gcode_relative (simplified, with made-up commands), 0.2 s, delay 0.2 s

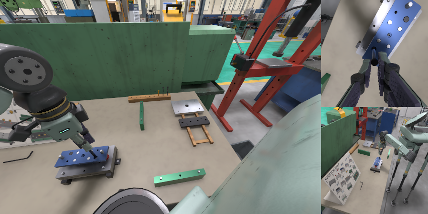R 500 47 189, 1 0 -100, 100 6 1, 11. Base. Camera 225 -48 504, 61 -42 -67, -57 -82 0

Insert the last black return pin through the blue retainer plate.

G91 G1 X0.4 Y0.7 Z-6.0 A0.0 B0.0 C0.0 S7.4
